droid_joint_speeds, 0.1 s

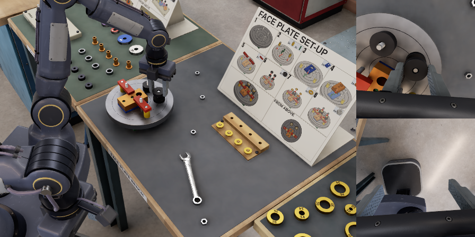R joints -5 8 16 86 -21 94 21, 399 -199 310, 0 0 -100, 0 -100 0, 110. L joints 32 4 -14 110 -16 53 49, 278 477 98, 0 0 -100, 100 -7 0, 39. Torso joints 508. Base. Camera 728 -518 1046, -25 66 -70, 94 35 -1

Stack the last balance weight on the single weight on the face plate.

[0.00, 0.00, 0.00, 0.00, 0.00, 0.00, 0.00, 0.00, 0.04, 0.12, -0.03, 0.07, 0.01, -0.20, -0.02, 0.73, 0.000, 0.000, 0.000, 0.00]
